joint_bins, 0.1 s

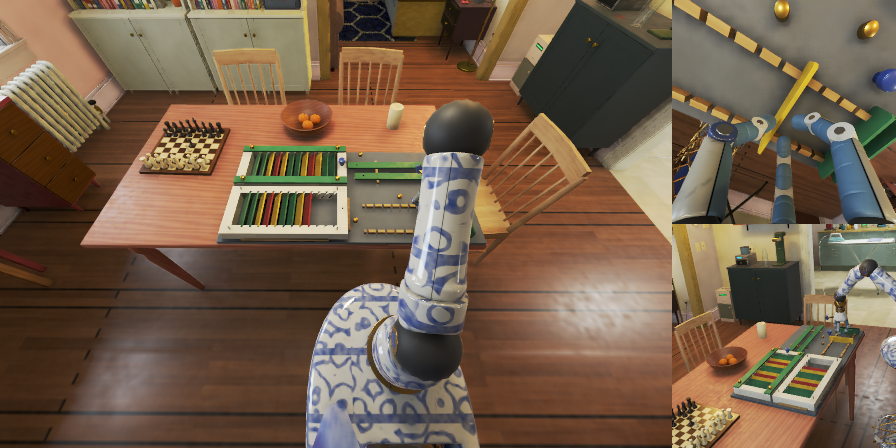R joints 4 44 -23 97 23 44 53, 522 -171 88, 0 0 -100, -1 -100 0, 22, tips 0 -19 146, 16 9 146, -16 9 146. Torso joints 522. Base. Head 0 57. Camera 10 151 782, 54 0 -84, 0 -100 0

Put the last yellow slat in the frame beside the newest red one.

128 129 128 128 128 127 128 39 128 128 128 128 128 128 128 128 128 128 128 128 128 128 128
